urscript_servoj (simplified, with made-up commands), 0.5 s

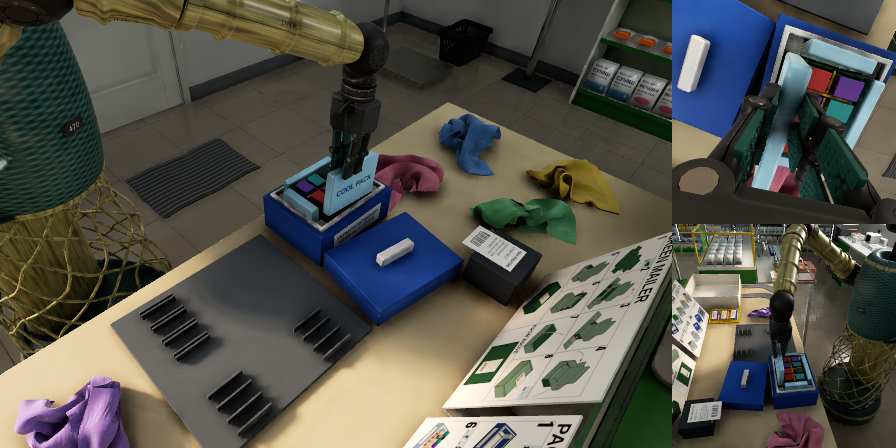R joints 127 6 46 79 -44 -73 -15, 815 49 212, -4 -8 -100, -89 45 -1, 20. Torso joints 597. Base. Camera 968 -676 756, -16 70 -69, 96 28 6
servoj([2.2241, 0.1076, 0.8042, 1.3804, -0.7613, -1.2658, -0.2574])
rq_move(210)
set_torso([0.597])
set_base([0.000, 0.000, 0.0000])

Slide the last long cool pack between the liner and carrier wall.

servoj([2.2069, 0.0961, 0.7955, 1.3781, -0.7675, -1.2455, -0.2515])
rq_move(232)
set_base([0.000, 0.000, 0.0002])
